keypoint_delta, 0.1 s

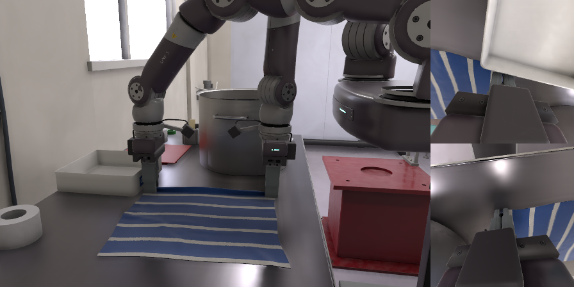R 124 301 735, -2 100 -1, -10 -2 -99, 7. L -152 301 765, -1 100 -1, 10 1 100, 8. Base. Camera 315, 0 25 97, 100 1 0

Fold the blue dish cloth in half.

R500499499500500494501500503 L500499497500501496501501505 B500500500
